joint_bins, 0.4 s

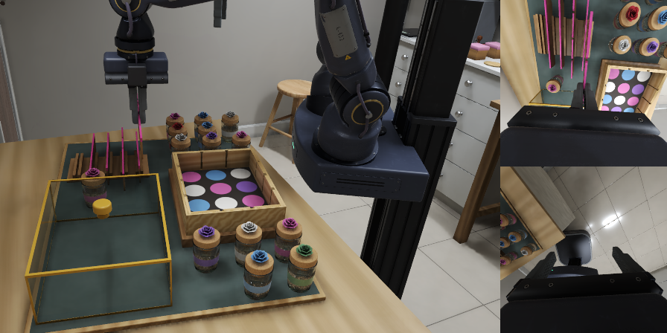R joints -12 13 11 91 -21 85 26, 414 -164 1124, 0 0 -100, 0 -100 0, 110. L joints 13 26 4 77 -22 75 -76, 507 358 1031, 0 -1 -100, -95 -31 0, 2. Torso joints 509. Base. Camera 266 1158 1384, 2 -87 -48, -100 -6 7

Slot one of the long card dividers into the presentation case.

128 128 128 128 128 128 128 255 149 77 121 191 133 108 106 0 128 128 128 128
